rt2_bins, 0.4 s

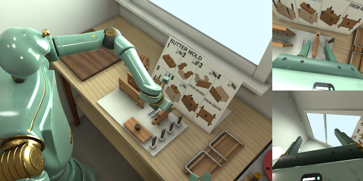R 551 -365 383, 53 59 61, 56 29 -77, 110. L 583 78 129, 43 27 -86, 54 -84 0, 46. Base. Camera 324 -616 1079, 11 64 -76, 99 -17 1

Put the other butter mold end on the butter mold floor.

0 128 128 128 128 128 128 0 128 128 118 128 128 128 148 128 128 128
